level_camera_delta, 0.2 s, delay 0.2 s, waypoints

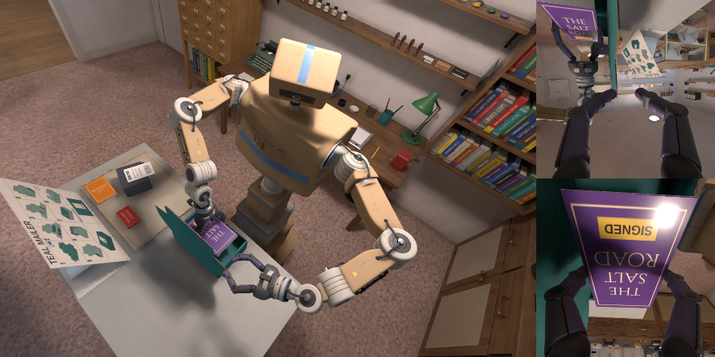R -83 917 408, 16 98 -13, 62 0 79, 103, tips 0 -60 147, 0 60 147. L 5 733 217, -85 34 40, -42 0 -91, 26, tips 0 22 146, 0 -21 147. Base. Camera 1932, 12 79 59, 99 -15 0

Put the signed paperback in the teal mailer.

R497566485500500500486t500532499i500452494 L500500500500500499501t500500500i500500500 B500499500
